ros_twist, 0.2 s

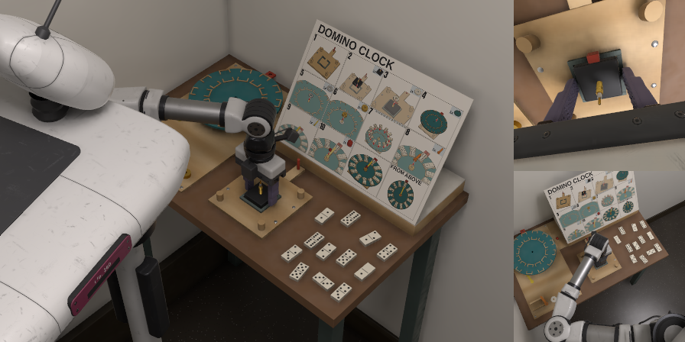R 650 -88 22, 1 0 -100, -27 -96 0, 62. Base. Camera -527 -735 1422, 62 35 -70, 47 -88 -2

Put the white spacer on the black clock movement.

twist: {linear: {x: 0.000, y: 0.000, z: 0.050}, angular: {x: 0.00, y: 0.00, z: 0.00}}
gripper: {position: 0.069}
cmd_vel: {linear: {x: 0.000, y: 0.000}, angular: {z: 0.00}}
